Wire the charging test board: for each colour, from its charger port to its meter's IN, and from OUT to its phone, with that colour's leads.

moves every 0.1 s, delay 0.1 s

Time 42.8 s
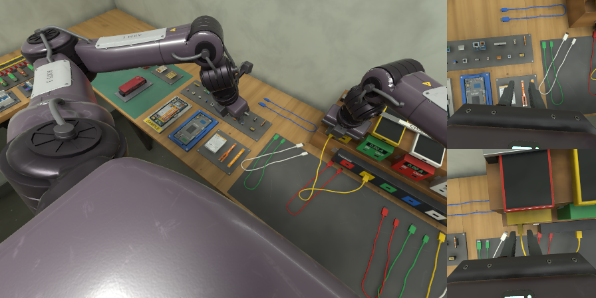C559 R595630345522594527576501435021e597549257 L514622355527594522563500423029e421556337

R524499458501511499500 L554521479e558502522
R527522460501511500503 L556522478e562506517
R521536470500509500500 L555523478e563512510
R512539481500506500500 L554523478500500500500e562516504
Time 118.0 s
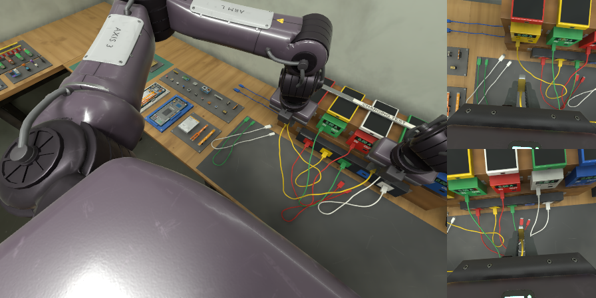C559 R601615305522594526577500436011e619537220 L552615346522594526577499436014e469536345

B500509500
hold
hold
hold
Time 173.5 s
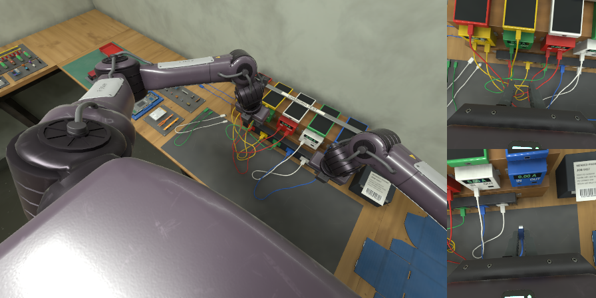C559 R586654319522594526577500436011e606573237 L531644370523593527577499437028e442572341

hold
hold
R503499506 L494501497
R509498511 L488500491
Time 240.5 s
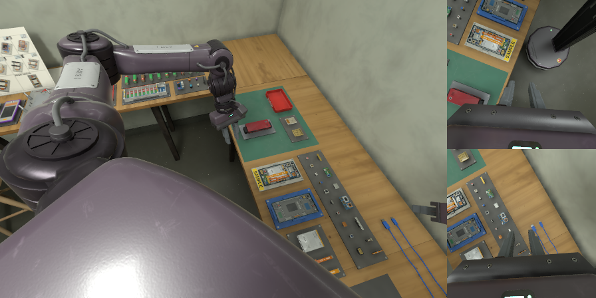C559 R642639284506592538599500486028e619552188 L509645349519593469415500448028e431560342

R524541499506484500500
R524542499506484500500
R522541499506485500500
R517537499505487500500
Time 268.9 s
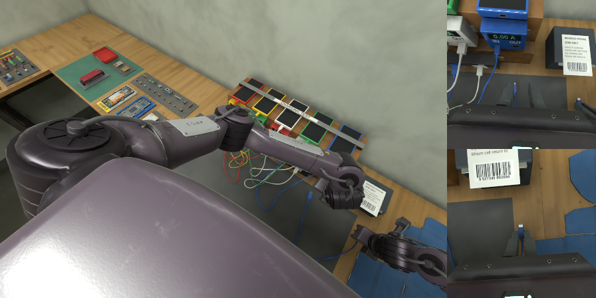C559 R620683271521594526578500437010e614575189 L594667308533587537575500434028e503587319

L504516495
L500507499e505498497
hold
hold
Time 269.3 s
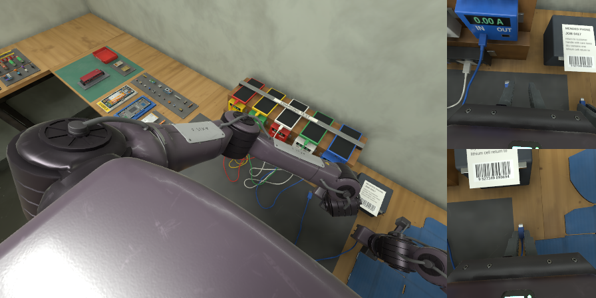C559 R619683271521594526578500437010e614575189 L596673307533587537574500433028e506588315

hold
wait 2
L498500499
hold
L498500499
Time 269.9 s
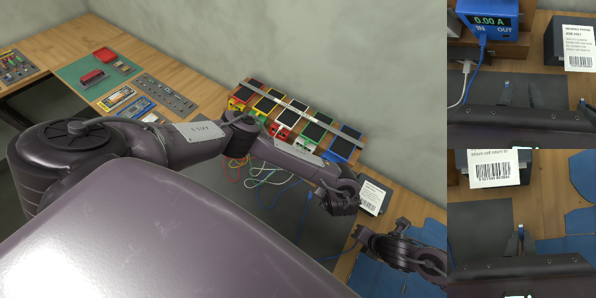C559 R620683271521594526577500437010e614575189 L596673306533587537574500433028e506588316

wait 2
L499499500
L498500501500499500500
L496502502500497500500
L493505503500495500500
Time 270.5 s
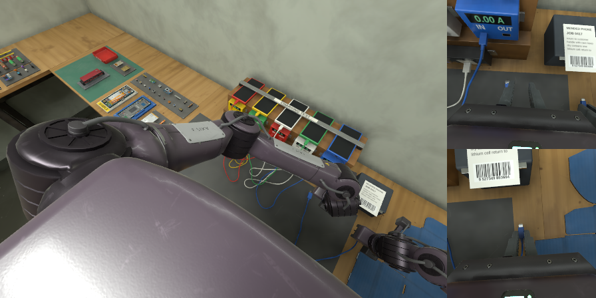C559 R620683271521594526577500437010e614575189 L596673307533587538575500434028e506588315

L490508504500493499500
L488512506500492499500
L487516506500491500500
L488517506500491500500
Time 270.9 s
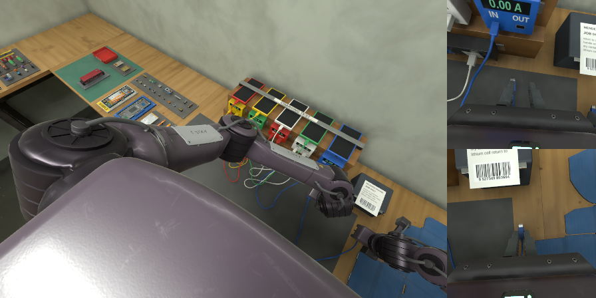C559 R620683271521594526577500437010e614575189 L592678309529587541582500442028e504591315

L489518504500492500500
L492517504500494500500
L495514502500497500500
L497510501
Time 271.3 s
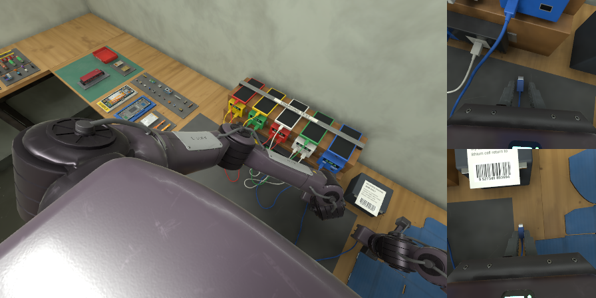C559 R620683271521594526577500437010e614575189 L588686311524587544588500452028e504595311

L498508499
L498505499
hold
hold
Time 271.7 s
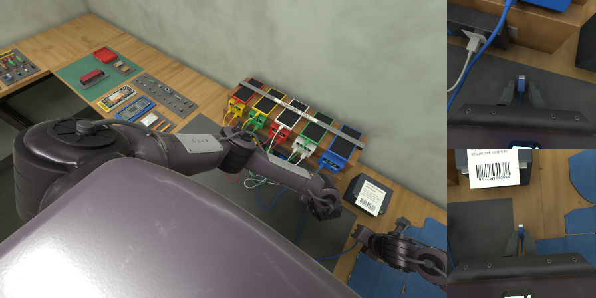C559 R620683271521594526577500437010e614575189 L588689311524587544588500452028e504596310

L498500500500499500472
hold
hold
hold
hold
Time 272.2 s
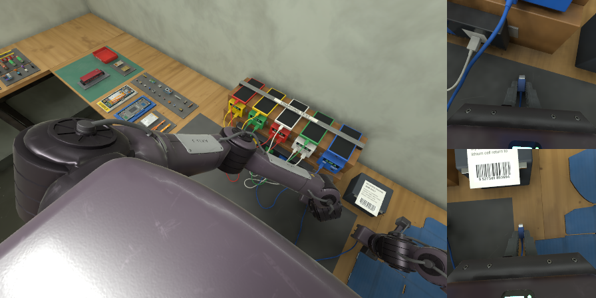C559 R620683271521594526577500437010e614575190 L588689311524586544588500453015e504596310

hold
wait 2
R499490500 L499490500e502495504
R499478500 L499478500500501500500e500493509
R498464500 L501463502500502500500e496491514
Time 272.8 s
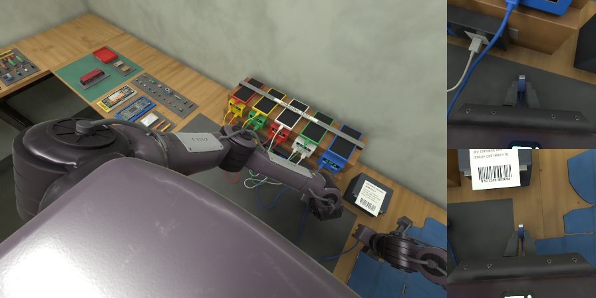C559 R620680272521594527577500437010e614575189 L588686311524586544588500452014e504595310

R496453501 L502452503500504500500e495490516
R496445502500501500500 L504446506500507500500e497487516
R495444503 L507448509500510500500e499485516
R495451504499501500500 L512466513500511500500e502484512
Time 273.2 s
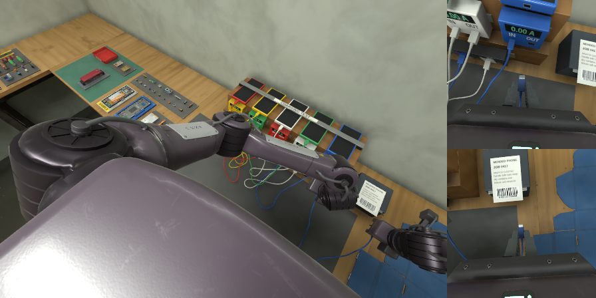C559 R619660272522594527577501436011e616567184 L590666313528587542583500445014e502591318

R495461504 L515487516500510500500e505485508
R496473503 L512502514500506500500
R497483502500501500500 L506509508
L501507502
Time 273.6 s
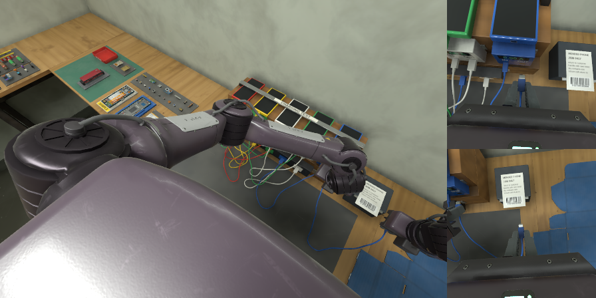C559 R617645273522594526577500436010e617562184 L596661318532587538576500435014e502585321

R498497500
L498499499
R498499500
hold
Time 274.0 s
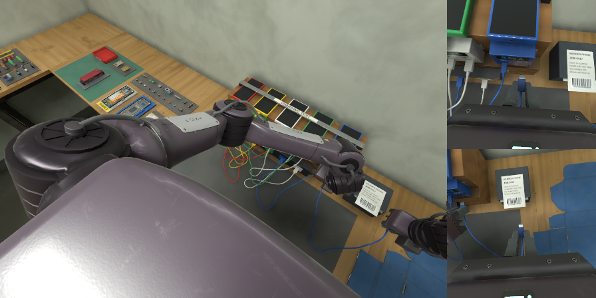C559 R617643274522594526576500435010e617562184 L596663319532587538576500435014e503585321

hold
R498499500
R497499500
hold
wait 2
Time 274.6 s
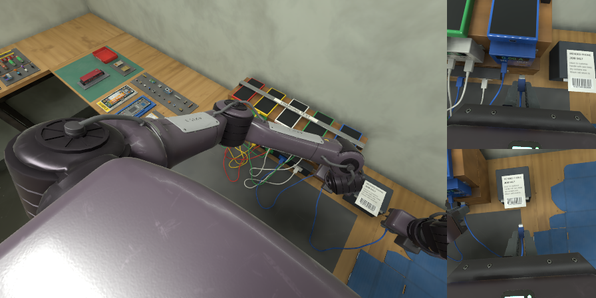C559 R617643274522594526576500435010e617562185 L596663319532587538576500435014e503585321

L501499504
R499499500 L503499508501500500500
L504499509
L505499508
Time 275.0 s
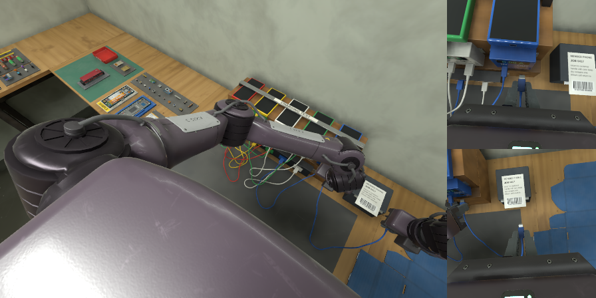C559 R617643274522594526576500435010e617562185 L597663321532587538576500435014e503585321

L504499506
L502499504
L501499504
L501499504
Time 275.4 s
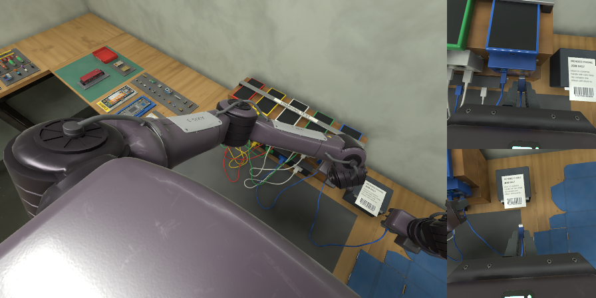C559 R617643274522594526576500435010e617562185 L600663323532586539576500435014e505584320

L502499504
L503499505
L504499506
L505499508
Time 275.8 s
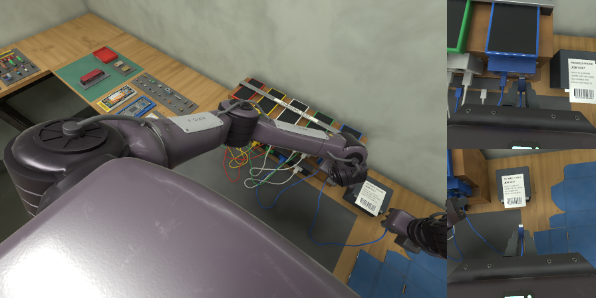C559 R617643274522594526576500435010e617562185 L601663325532587538576501435014e506584320

L506499509
L506499510
L505499509501499498500
hold
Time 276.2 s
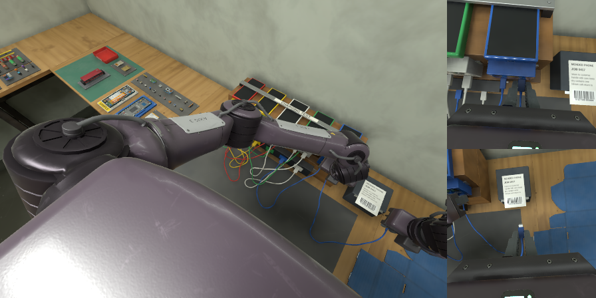C559 R618643275522594526576500435010e618562186 L602663326531587538576501435014e508583320

hold
L501499504501500498511
L499499500
L498499499
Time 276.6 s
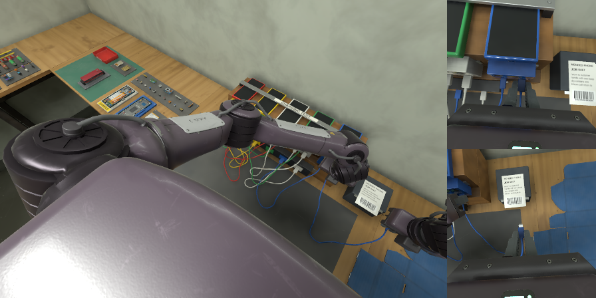C559 R617643275522594526576500435010e617562186 L602663326532587537576500435014e507583320

R497499501 L497498499501500498500
R493498506 L492490497e496496507
R489496516 L484481497500500499500
R482495533 L469474502499500500500
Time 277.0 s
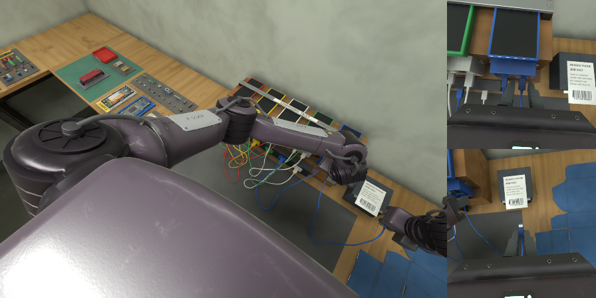C559 R615643276522594526576500435010e617562186 L599660325533586538576500435025e504583321

R476495547499500500500e502509557 L456470508498500501500
R473495556e498507565 L447471513498499502500
R472495559e491507566 L441475516498499502503
R472498559500499499500e486506563 L439479517497500503500
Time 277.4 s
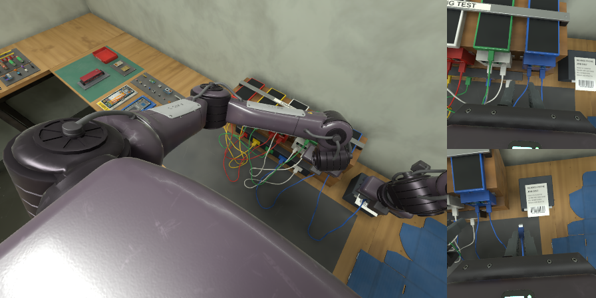C559 R606642297521594525576500435010e618566208 L580648328532588536576499436025e491582332

R474502557 L439482517e453487522
R480509551 L438487518498499502500e450473524
R487515542 L437491519497499503500e445472519
R495517527 L437495519497499503500e441481509
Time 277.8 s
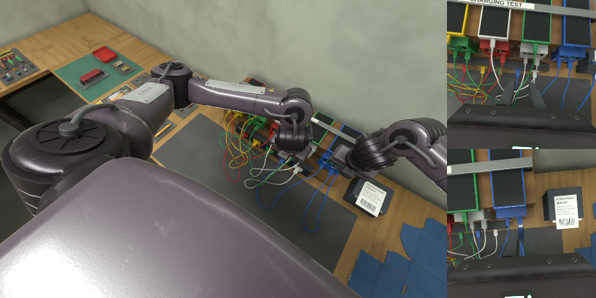C559 R597645321522594525577499436010e610568233 L554641336529590533577499436028e469576342

R500515513 L437499519497500503500e437486501
R502509503 L437502519497500503500e435486494
L440503518498499502500e438484488
L447506516498499502500e447486485
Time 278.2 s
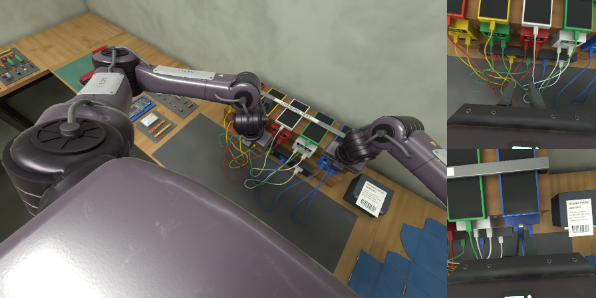C559 R597650327522594525577499436010e606571240 L527641345526592530577499436028e441569343

L455507514498500502500e458488484
R501500499500500501500 L469506510
L482504506
L492502502500500501500
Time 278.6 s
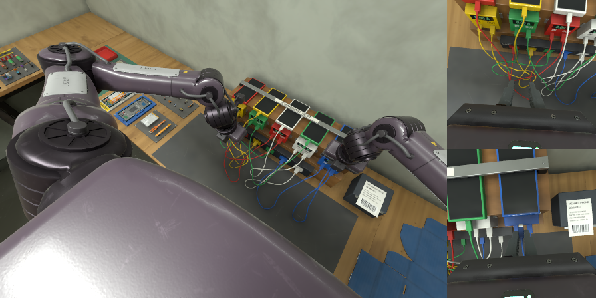C559 R598650327522594525577500436010e607571240 L510644351524593528577499436028e422563336

hold
hold
hold
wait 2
R500499498 L501499498
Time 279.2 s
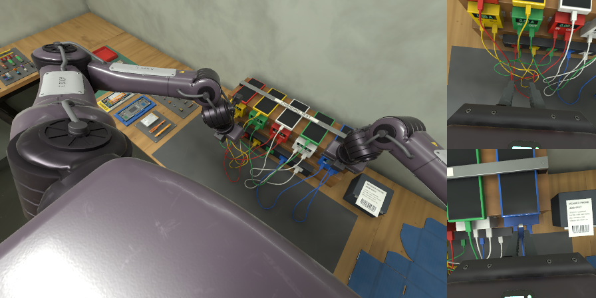C559 R597650327521594525577500436010e606571240 L509645352523593528577500436028e420562336

R501499497
hold
hold
hold
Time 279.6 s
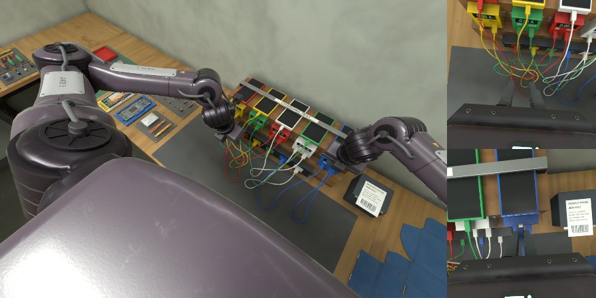C559 R598650327521594525577500436010e606571240 L509645352523593528577500437028e420562336

R502498500
R504498502
R505498503501500500500
R505499503
R504499502
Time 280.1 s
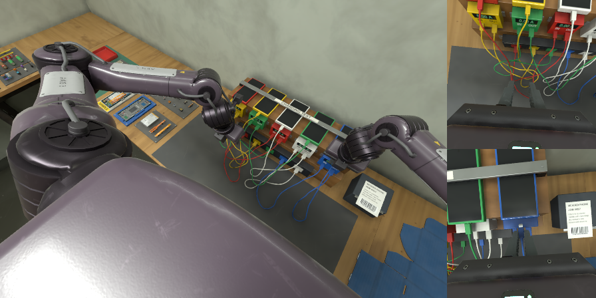C559 R599650328521594526577500436010e606570240 L509645352523593528577500436028e420562336

R503499502
R503499502
R503499503
R503499503
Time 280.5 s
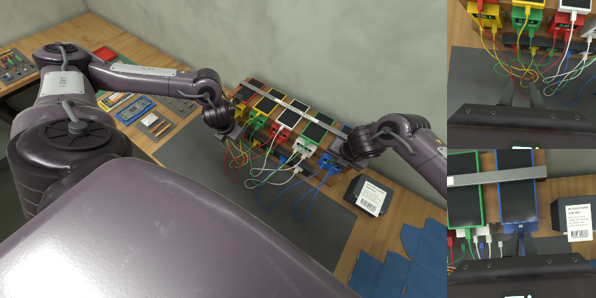C559 R601650330521594526577500436010e606570241 L509645352523593528577500436028e420562336

R505499505501500499500 L501499499
R506499506
R508499508
R509499510
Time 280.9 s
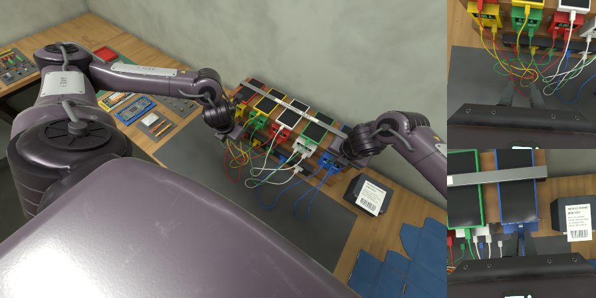C559 R602650331521595524577499436010e606570244 L510644352523593528577500436028e421562337

R510499511
hold
R511500511
hold
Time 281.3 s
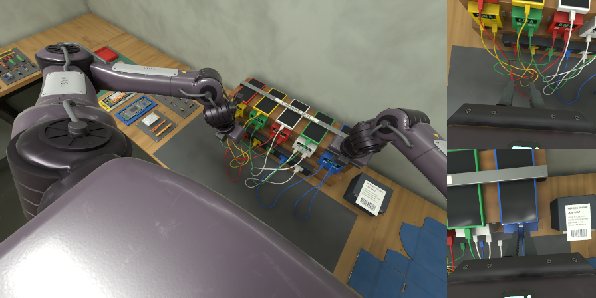C559 R602650332520595523577499436011e605570246 L510644353523593528577500436028e422562338

hold
R505500505
R501500500
R498499497504500499500
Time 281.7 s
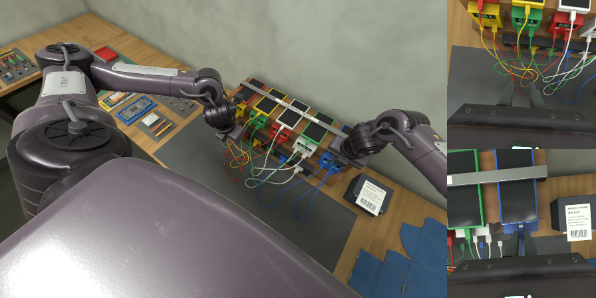C559 R602650331521595524577499436011e605570244 L510645353523593528577500436028e422562337

R497499495
R495499492
R494499492
R497498494
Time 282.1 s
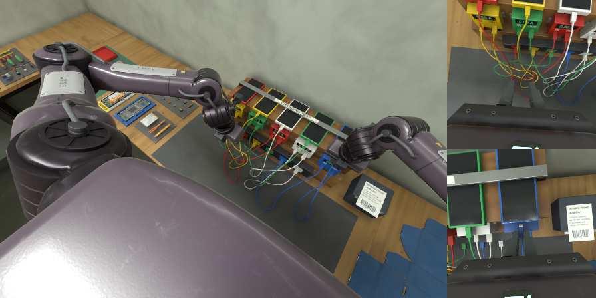C559 R599650328522594527577501436011e606571239 L509645352523593528577500436028e420562335

hold
hold
hold
hold
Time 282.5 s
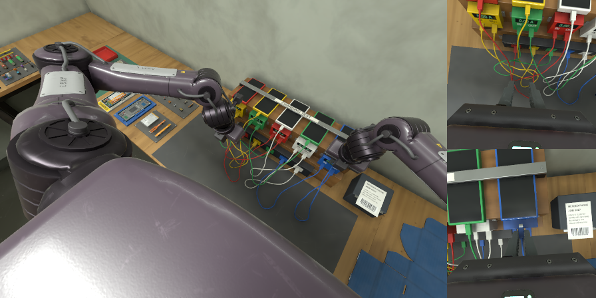C559 R599649328522594527577501436011e607571239 L509645352523593528577500436028e420562336

hold
R500500499499500500500
hold
R501501500
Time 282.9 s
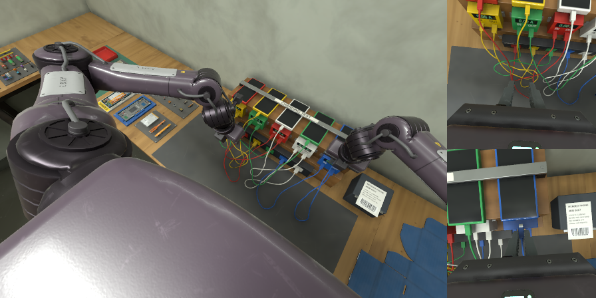C559 R599650328521594526577500436011e606571240 L509645352523593528577500436028e420562336

R502501500
R502500501
R503499501
R503499502
